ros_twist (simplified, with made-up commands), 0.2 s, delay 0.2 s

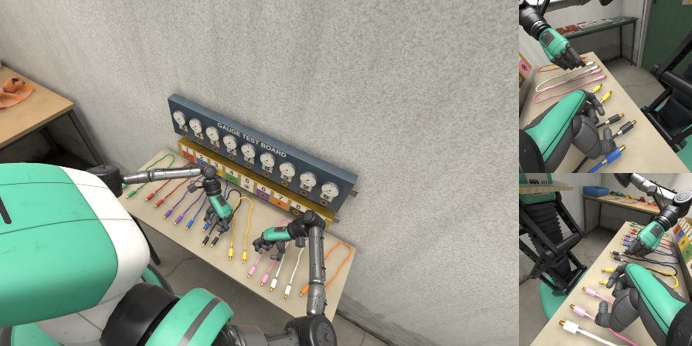R 383 -208 80, -47 -4 -88, -9 100 0, 15, tips 17 26 107, 17 68 107, 6 43 74, -10 40 66, -22 39 60. L 390 16 51, -46 5 -89, 10 100 0, 15, tips 17 -26 106, 17 -68 108, 6 -43 74, -10 -40 66, -21 -39 60. Base. Camera 28 -289 967, 59 24 -77, 48 -88 8

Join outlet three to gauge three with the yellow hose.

right_twist: {linear: {x: 0.000, y: 0.000, z: 0.000}, angular: {x: 0.00, y: 0.00, z: 0.00}}
right_gripper: {position: 0.015}
right_thumb: {thumb_x: 0.000, thumb_y: 0.000, thumb_z: 0.000}
right_index: {index_x: 0.000, index_y: 0.000, index_z: 0.000}
right_middle: {middle_x: 0.000, middle_y: 0.000, middle_z: 0.000}
right_ring: {ring_x: 0.000, ring_y: 0.000, ring_z: 0.000}
right_little: {little_x: 0.000, little_y: 0.000, little_z: 0.000}
left_twist: {linear: {x: 0.001, y: 0.001, z: -0.004}, angular: {x: 0.00, y: 0.00, z: 0.00}}
left_gripper: {position: 0.015}
left_thumb: {thumb_x: 0.000, thumb_y: 0.000, thumb_z: 0.000}
left_index: {index_x: 0.000, index_y: 0.000, index_z: 0.000}
left_middle: {middle_x: 0.000, middle_y: 0.000, middle_z: 0.000}
left_ring: {ring_x: 0.000, ring_y: 0.000, ring_z: 0.000}
left_little: {little_x: 0.000, little_y: 0.000, little_z: 0.000}
cmd_vel: {linear: {x: 0.000, y: 0.000}, angular: {z: 0.00}}
